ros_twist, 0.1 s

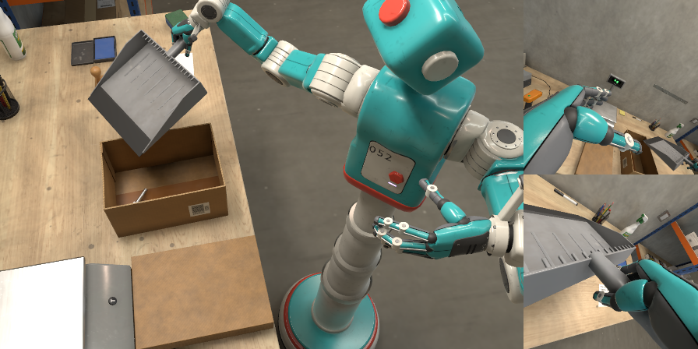R 12 -557 1194, 12 2 -99, 13 -99 0, 6, tips 11 20 83, 17 49 86, 4 24 69, -5 20 57, -13 24 59. L 333 66 1509, -27 -95 -16, -96 27 4, 63, tips 10 8 81, 14 -69 82, 3 -70 83, -8 -70 80, -19 -69 68. Camera 649 78 1958, -48 -30 -82, -55 83 1

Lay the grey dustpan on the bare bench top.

right_twist: {linear: {x: -0.047, y: -0.034, z: -0.108}, angular: {x: -0.17, y: -0.36, z: -0.57}}
right_gripper: {position: 0.000}
right_thumb: {thumb_x: 0.000, thumb_y: 0.000, thumb_z: 0.000}
right_index: {index_x: 0.000, index_y: 0.000, index_z: 0.000}
right_middle: {middle_x: 0.000, middle_y: 0.000, middle_z: 0.000}
right_ring: {ring_x: 0.000, ring_y: 0.000, ring_z: 0.000}
right_little: {little_x: 0.000, little_y: 0.000, little_z: 0.000}
left_twist: {linear: {x: 0.000, y: 0.000, z: 0.000}, angular: {x: 0.00, y: 0.00, z: 0.00}}
left_gripper: {position: 0.063}
left_thumb: {thumb_x: 0.000, thumb_y: 0.000, thumb_z: 0.000}
left_index: {index_x: 0.000, index_y: 0.000, index_z: 0.000}
left_middle: {middle_x: 0.000, middle_y: 0.000, middle_z: 0.000}
left_ring: {ring_x: 0.000, ring_y: 0.000, ring_z: 0.000}
left_little: {little_x: 0.000, little_y: 0.000, little_z: 0.000}
